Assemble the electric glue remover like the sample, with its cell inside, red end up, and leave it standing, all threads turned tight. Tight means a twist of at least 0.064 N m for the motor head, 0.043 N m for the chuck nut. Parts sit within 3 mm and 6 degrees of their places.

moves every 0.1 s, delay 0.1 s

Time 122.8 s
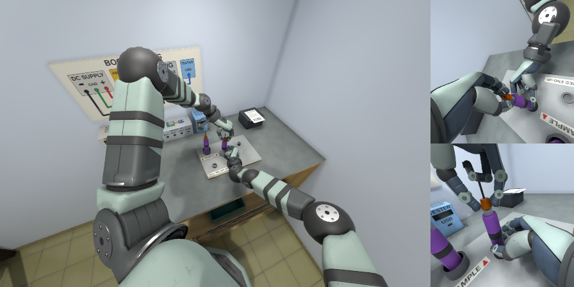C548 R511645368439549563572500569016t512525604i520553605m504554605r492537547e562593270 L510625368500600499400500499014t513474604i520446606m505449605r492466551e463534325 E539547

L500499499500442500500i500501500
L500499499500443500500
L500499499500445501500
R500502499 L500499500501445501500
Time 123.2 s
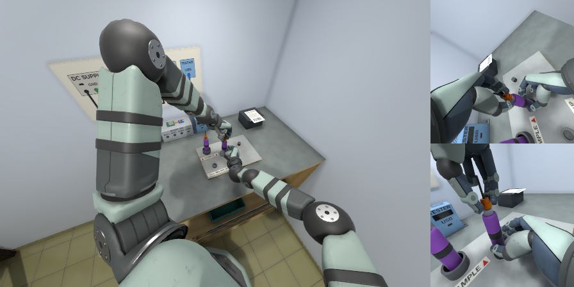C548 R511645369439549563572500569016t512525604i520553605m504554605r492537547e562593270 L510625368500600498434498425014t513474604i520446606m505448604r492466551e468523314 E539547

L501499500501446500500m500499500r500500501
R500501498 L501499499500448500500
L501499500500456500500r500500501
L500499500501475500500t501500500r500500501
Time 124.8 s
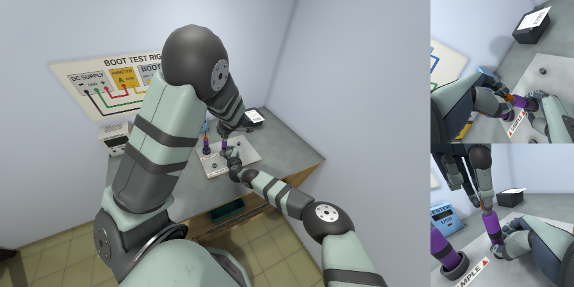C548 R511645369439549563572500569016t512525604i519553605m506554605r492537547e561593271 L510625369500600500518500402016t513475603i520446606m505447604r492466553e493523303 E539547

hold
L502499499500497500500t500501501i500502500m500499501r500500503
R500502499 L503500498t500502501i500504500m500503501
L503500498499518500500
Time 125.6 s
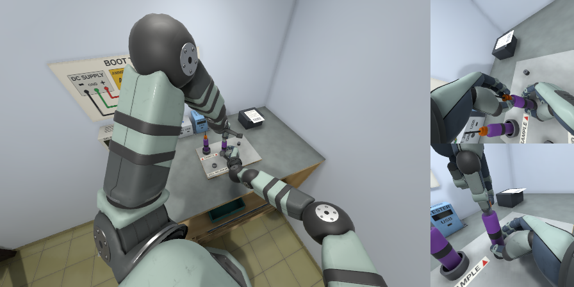C548 R511645369439549563572500569016t513525604i519553605m506554605r492537547e561593271 L510625368499600498462498407011t513473604i520451605m505449604r491466554e482520307 E539547

L501499499500557500500t500489497r500500498
L501499499500558500500m500505498r500500498
L500499499500558499500t500492498i499504499m500503499
L500499499500557499500t500497499i500501499m500501499r500500501
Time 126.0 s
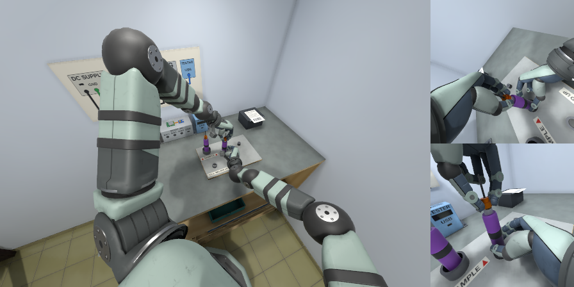C548 R511645369439549563572500569016t513525604i519553605m506554605r492537547e562593271 L511625368499600499406499466009t513472604i520451605m505450605r492466552e465526318 E539547

L499499499500550500500t500500499i500499500m500499500
L499499499500511501500t500501500
L500499499500470501500i500499500m500499500
L500498498500448500500t500501500i500499500m500498500
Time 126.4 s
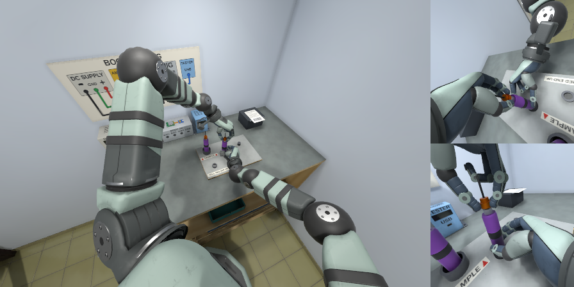C548 R511645368439549563572501569016t513525604i519553605m506554605r492537547e562593270 L511625368499600499400499504012t514474604i520450605m505448605r491466553e463534324 E539547

R499500498 L500499498500443500500i500499500
L500500499500443500500i500499500
R500501499 L500500500500444500500
L501499500500443500500
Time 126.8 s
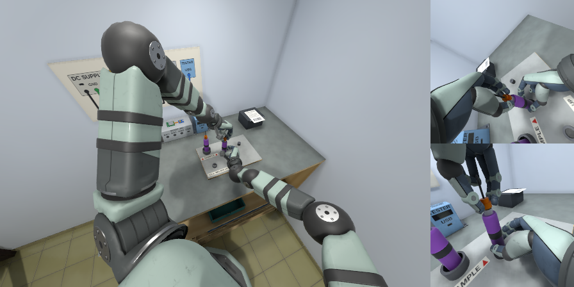C548 R511645369439549563572500569016t512525604i519553605m506554605r492537547e562593270 L511625368499600499429498430015t514475604i520449605m505447605r491466553e467523315 E539547

L501499499500443501500t499500500i500501500m501501500r500500502
L501499499501442501500t499497500i500502500m501504500
R500502499 L501499500501449500500i500501500m500501500
L501499500501488500500t500492498i499503499m500503499r500500499
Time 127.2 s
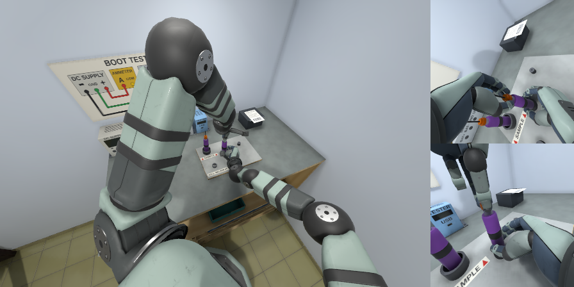C548 R511645369439549563572500569016t513525604i519553605m506554605r492537547e561593271 L510625369499600499503499400013t513474604i520449605m506448605r491466555e487521305 E539547

R499501499 L499500499500531500500t501488497i499505499m499504498r500500497
L497500499499553500500t501491497
R498502499 L498499499500557499500t501491497m500505498
L500499500500558499500t500491497i499505498r500500498
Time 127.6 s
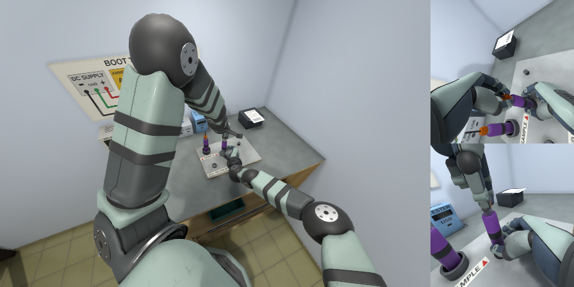C548 R511645369439549563572500569016t513525604i519553605m506554605r492537547e561593271 L510625368498600498463498407009t513472604i520450605m505449605r491466552e482520307 E539547

R500501498 L501499500500558499500m500505498r500500498
L501499499500558500500t500490497i499506498m500506498r500500498
L501499499501558499500m500505498r500500498
L501499499500558499500
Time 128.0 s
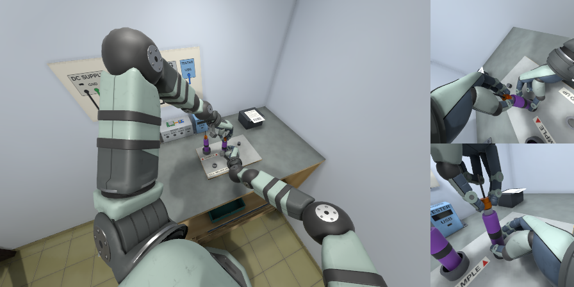C548 R511645369439549563572500569016t513525604i519553605m506554605r492537547e562593270 L511625368498600499406498466009t513472604i519451605m505449604r492466550e465525318 E539547

L500499499500557500500t500492498i499504499m500504499
L500499499500557500500t500497499i500501499m500501499
L500499499500550500500t500500499i500499500m500499500r500500501
L499500499500511500500t500501500
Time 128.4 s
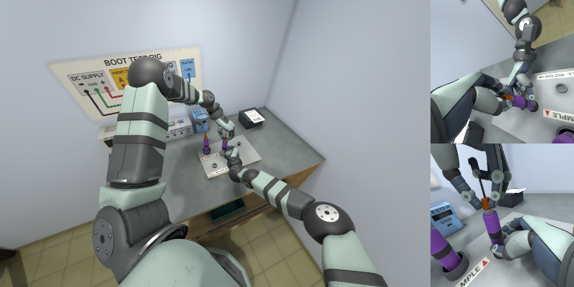C548 R511645369439549563572500569016t513525604i519553605m506554605r492537547e562593270 L511625368499600500411499546010t514473604i520451605m505449605r492466549e464539328 E539547

L500499498500469500500i500499500m500499500
L500498497500447500500t500501500i500499500m500499500
R499500497 L499498498500443500500
L499499500500443500500m500499500
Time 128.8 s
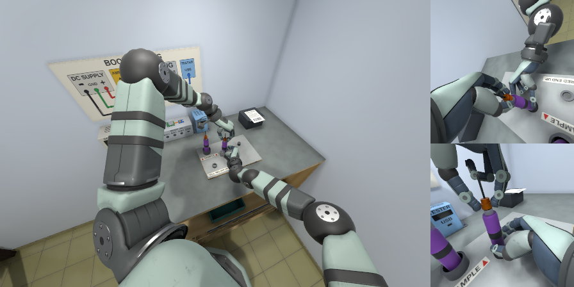C548 R511645368439549563572500569016t513525604i519553605m506554605r492537547e562593270 L511625368499600499400499505014t513475604i520449605m505448605r492466550e464534326 E539547

R500501499 L500500500501444500500t500499500
L501499499501444500500
Ri499485494m498486494 L500498499501443500500
L501499500500443500500
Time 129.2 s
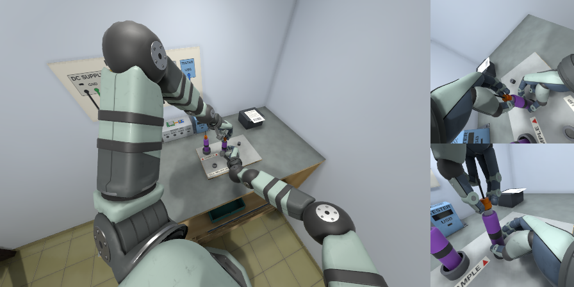C548 R511645368439549563572500569016t513525604i519553605m506554605r492537547e562593270 L511625368499600499429498429014t513475604i520449605m505447605r492466550e468523315 E539547

R500502499 L501500500500444500500
L501500500500446500500
L500499500501451500500
L500499500501470500500
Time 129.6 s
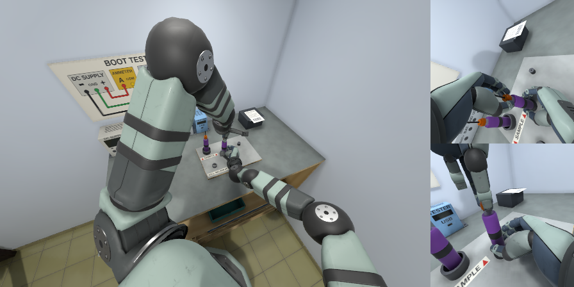C548 R510645369439549563572500569016t513525604i520553605m504554605r492537547e561593271 L510625369499600499501499400014t513475604i520449605m505447605r492466550e487521305 E539547

L500499499500489500500
L499499499500498500500i500498500r500500501
R500501499
Lr500500501
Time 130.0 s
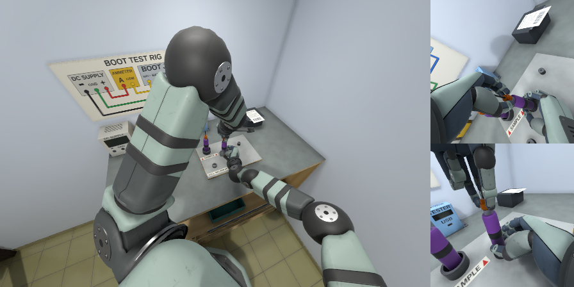C548 R511645369439549563572500569016t513525604i520553605m504554605r492537547e561593271 L510625369499600499519500402015t513475604i520448605m505447605r492466551e494523303 E539547

L501500499
hold
hold
L500500499500497500500t499498500i500503500m500502500r500500504
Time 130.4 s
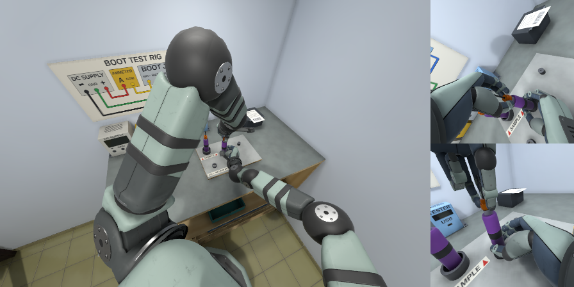C548 R511645369439549563572500569016t513525604i520552605m504554605r492537547e561593271 L510625369499600499519500402015t513475604i520447605m505447605r492466551e494523303 E539547

L500500499500499500500t499499500i500501500m500500501
L500500499500519500500t500495499i500502500m500502500r500500502
Rm500487495 L500500499499542500500t501490498i499503499m500503499r500499498
L498499499500554500500t501489497i499504499m500505498r500500498
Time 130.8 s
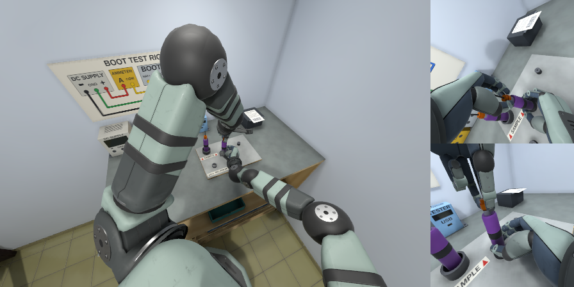C548 R510645369439549563572501569016t513525604i520553605m504554605r492537547e561593271 L510625369499600499502499400012t513473604i520449605m505448605r491466554e492523303 E539547

L498499499500557500500t500489497i499505499m499506498r500500498
L499499499500558499500r500500498
L501499499500558499500t499490497m499507498r500500498
L500499500501557499500i500505498r500500498
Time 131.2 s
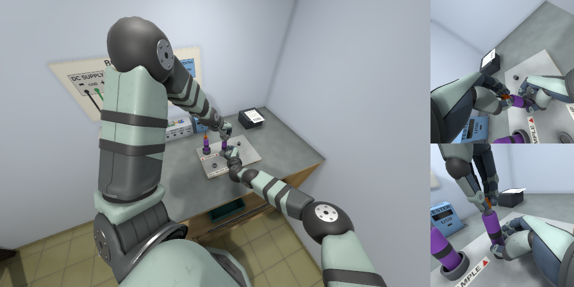C548 R511645369439549563572500569016t513525604i520553605m504554605r492537547e561593271 L511625368499600498428498430009t514471604i519451605m505449605r491466551e472522313 E539547

L500499500501558500500t499492498i500503499m500505498
L500499499500558500500t500497499i500501500m500501499r500500501
L500499499500550500500t500500499i500498501m500499500
L500499499500512500500t500501500m500499500
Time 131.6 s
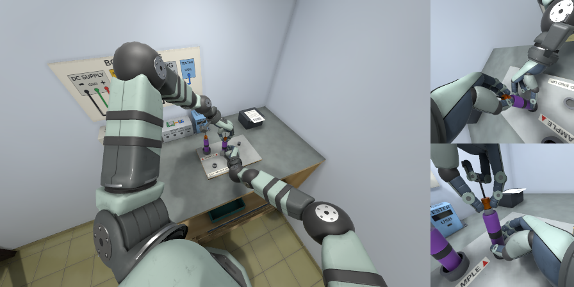C548 R511645369439549563572500569016t513525604i520553605m504554605r492537547e562593271 L511625368499600500400499505009t515471604i520451605m504449605r492466551e464531323 E539547

L500499499500470500500i499498500m500499500
L500498497500448500500t499501500m500498500
R499500497 L499499498500444500500i499498500
L500500499500443500500
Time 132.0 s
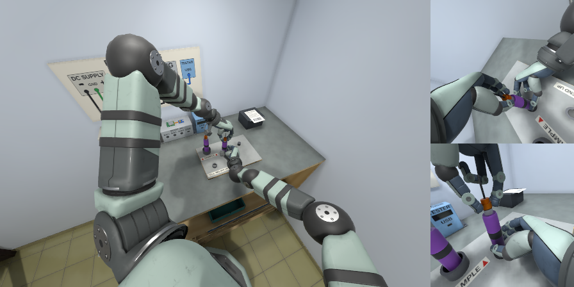C548 R511645369439549563572500569016t512525604i520553605m504554605r492537547e562593271 L511625368499600499406499465013t514473604i519449605m504447605r492466551e464528320 E539547

R500501499 L500500500500442500500i500499500
L501499500501443500500
R500501498 L501498500501443500500t499500501i501502500m501502500r500501504
L501499499500443500500t499501500i501500500m501500500
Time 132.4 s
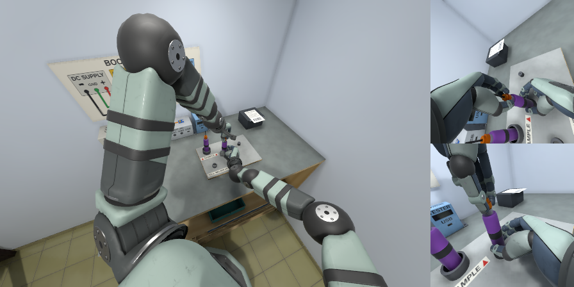C548 R511645369439549563572500569016t512525604i520553605m504554605r492537547e562593271 L510625368499600499464499407015t514474604i519447605m504446605r492466552e477521310 E539547

L500499499500451500500t499496499i500503499m501502499r500500503
L500499500501488500500t500490497i500504498m500504498r500499498
L500500500500531500500t501487496i499507498m500507498r500500497
L498499499500552500500t501490497i500505499m500505498
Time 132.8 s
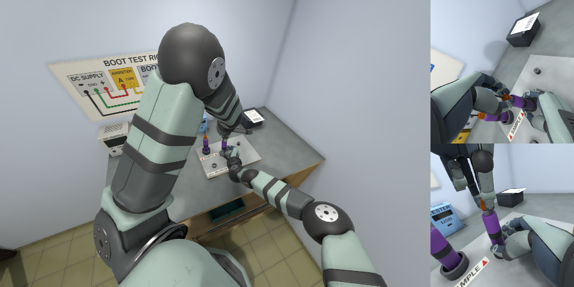C548 R510645369439549563572501569016t512525604i521553605m504554605r492537547e560593271 L510625368499600499501499400010t513472604i520450604m505448604r492466554e491522303 E539547

L498499499500556500500t501489497i499505499m500505498r500500498
L499499500500558500500t500489497r500500498
L501499500500559499500r500500498
L501499500500558499500r500500498
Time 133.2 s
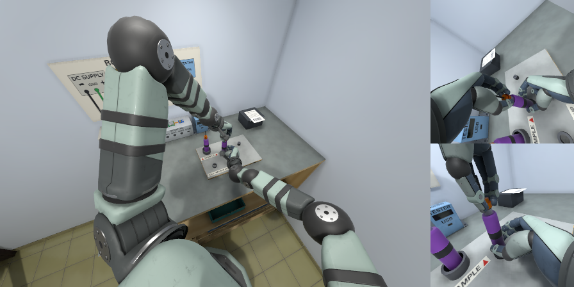C548 R511645369439549563572500569016t512525604i520553605m504554605r492537547e562593271 L511625368498600499429498430009t514471604i520451605m506449604r492466551e472522312 E539547

L500499499500559499500
L500499499500558499500t499489496r500499498
L500499499500558499500t499492497i500503499m500503499
L500499499500558499500t500497500i500501500m500501500r500501500
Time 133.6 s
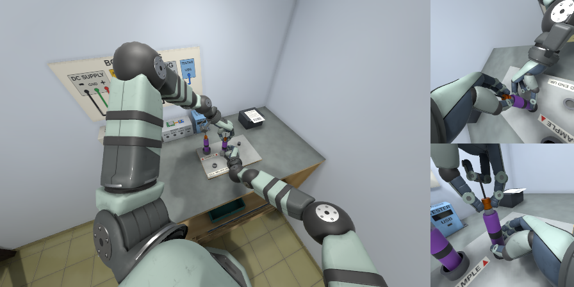C548 R511645369439549563572500569016t513525604i521553605m504554605r492537547e562593271 L511625368498600499400498506009t514471604i519451605m506449604r492466549e464531323 E539547

L499499499500551499500t500501500i500499500m500499500r500501501
L499500499501513499500
L499500499501470500500t500501500i500499500
L500498498500447500500i500499500m500499500
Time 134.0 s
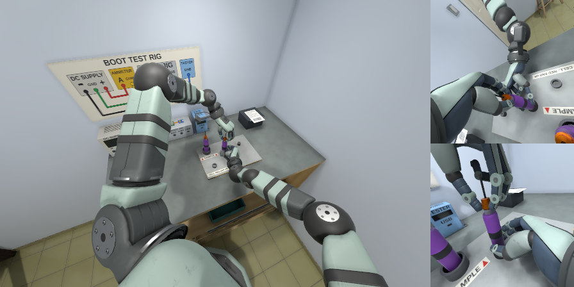C548 R511645368439549563572501569016t513525604i520553605m504554605r492537547e562592270 L511625368499600500411500545012t514474604i520449605m506448605r492466549e465542330 E539547

L499498498500443500500i500499500m500498500
L500499499500443500500i500499500m500499500
R500501499 L500499500500443500500t500500499
L500499500501444500500e519480477
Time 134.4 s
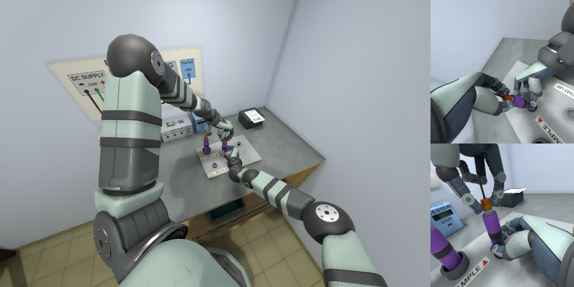C548 R511645369439549563572500569016t512525604i520553605m504554605r492537547e562593270 L511625368499600498407499464014t514474605i520448605m506447605r492466549e464528320 E539547

L500499499501443501500
L501499499500444501500
L501499500500443500500
L501499500501445500500i500499500r500500501
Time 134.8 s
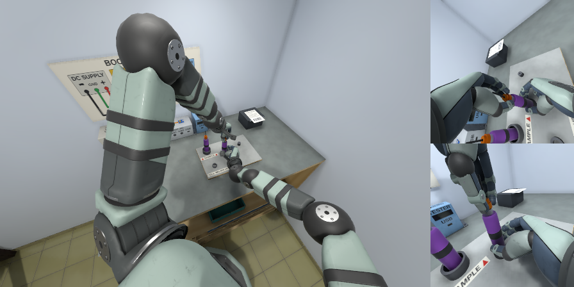C548 R511645369439549563572500569016t512525604i520553605m504554605r492537547e562593271 L511625368499600498463498407015t514475604i520448605m506447605r492466549e477521310 E539547

R500502499 L500499500501451500500t499501501r500500503
L500499499501470500500m500499500r500500504
R500501499 L500500499500488500500i500499500
Lr500500502
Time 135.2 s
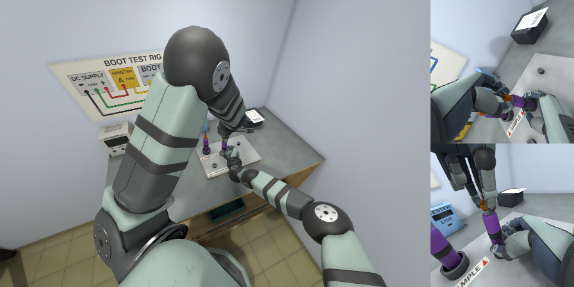C548 R510645369439549563572501569016t512525604i521553605m504554605r492537547e561593271 L510625368499600499518500402016t513476605i520447605m506446605r492467553e493523303 E539547

Ri497484493 Li500499500r500500502
R500501498 L500499499m500500501
hold
Lt499497500i500501500
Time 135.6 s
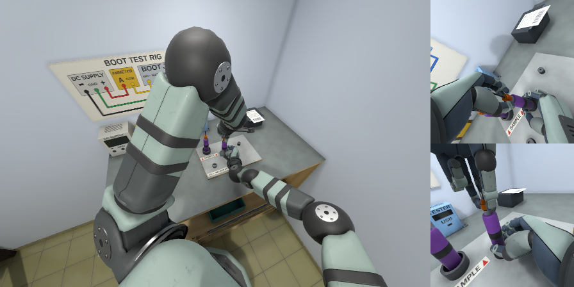C548 R511645369439549563572500569016t512525604i520552605m504554605r492537547e561593271 L510625368499600499519499402017t513476605i520446605m506446605r492467555e494523303 E539547

L500499499501497500500t499495500i500504500m500504500
L500499499501499500500t500496499i500501500m500502499
L500500499500519500500t501492497i500503499m499504498r500499499
L499500500500542499500t501488496i499504499m499504498r500500497
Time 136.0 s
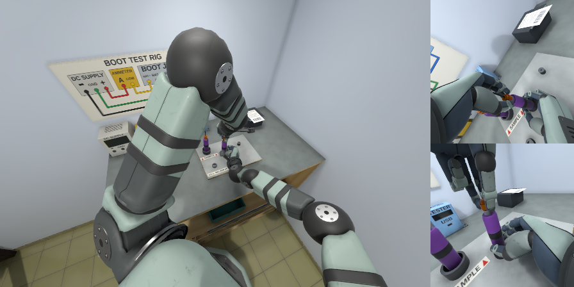C548 R510645369439549563572500569016t512525604i520553605m504554605r492537547e561593271 L510625368499600499517500401013t512473605i520448605m506448605r492467555e494523303 E539547

L498499500500553499500t501488496i499504498m500505498
L499499500501555499500i499504499r500500498
L500499499501556500500i499505499r500500498
L501498499500557500500t499490497r500500498
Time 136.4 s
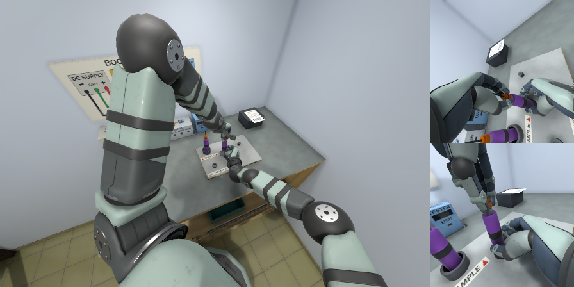C548 R511645369439549563572500569016t512525604i520553605m504554605r492537547e562593271 L510626368500600499446499416009t514471604i520449605m505449604r492466552e476521310 E539547

L501498500500558499500r500500498
L500499500500557499500t499492498i500504499
L500499499500558499500t500497499i500501499m500501499r500499500
L500499499500553500500t500500499i500499500m500499500r500500501
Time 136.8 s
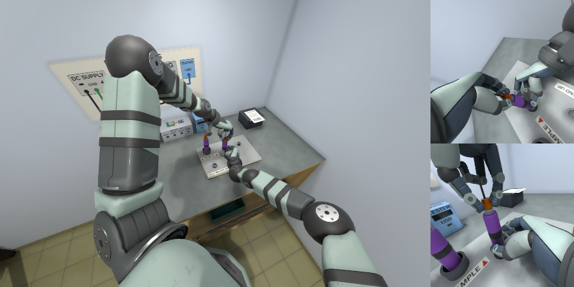C548 R511645369439549563572500569016t513525604i520553605m504554605r492537547e562593270 L511625368499600499401499483010t514471604i520449605m506449604r492466550e463528320 E539547

L500499499500517500500t500501500
L500499498500473500500i500499500m500499500
L500498497501449500500t500501500i500499500m500498500
L500498498501443500500m500499500
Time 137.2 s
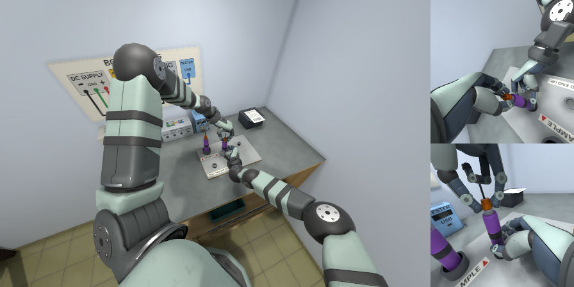C548 R511645368439549563572500569016t513525604i520552605m504554605r492537547e562592270 L511625368499600498401499486013t514474604i520447605m506448604r492466551e463532323 E539547

R499501499 L500499499500443500500
L500499500500443500500t500499500
L500499500501444500500
L501499499501446500500t499501500i500501500m500499501r500500505
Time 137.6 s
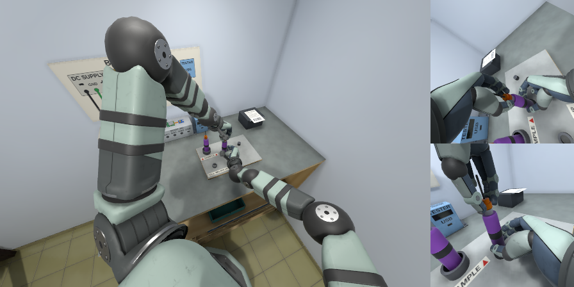C548 R511645369439549563572500569016t512525604i520552605m504554605r492537547e562593270 L510625368500600499444499417015t514474604i520447605m506447604r492466551e471522313 E539547

L501500499500445500500t499501500i500504500m500503501
L501499500500446500500t500497499i500502499m499500500r500500503
L501499499500481500500t500491498i499503499m500503499r500500499
R500501499 L501500499500524500500t501486496i499505498m500504498r500500497
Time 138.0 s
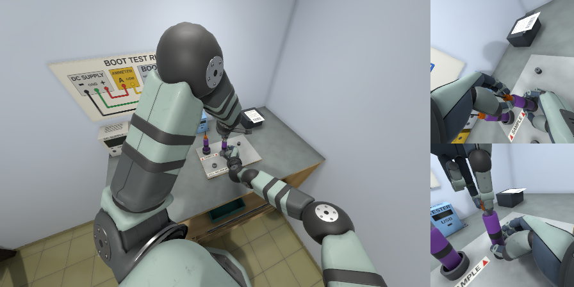C548 R510645369439549563572501569016t512525604i520552605m504554605r492537547e561593271 L510625369500600499513500401013t513474604i520449605m505448605r492466555e491522304 E539547

L498499500500549500500t501488497
L498499500500554500500i499506498r500500498
L500499500500556499500m500504498r500500498
R500502498 L501499499500557499500i499506498r500500498
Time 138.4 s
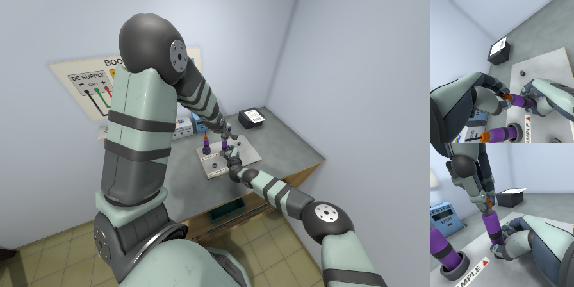C548 R511645369440549563572500569016t512525604i520552605m504554605r492537547e562593271 L510625368499600499450498414009t513471604i520449605m505449604r492466552e478521309 E539547

R500501498 L501499499501558499500r500500498
L501499499501558499500
L501499500500558499500r500499498
L500499499500557499500t500491497
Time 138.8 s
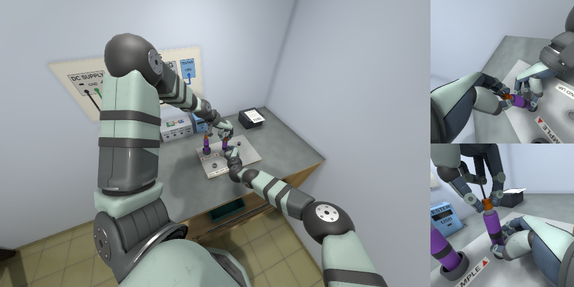C548 R511645369439549563572500569016t512525604i520552605m504554605r492537547e562593271 L511625368499600499402499480009t513471604i520449605m506449604r492466550e464528320 E539547

L500499499500557500500t500496499i500502500m500501500r500500499
L500499498500556500500t500501500i500499500m500499500r500501501
L500499498500523500500
L499499499500478500500t500501500
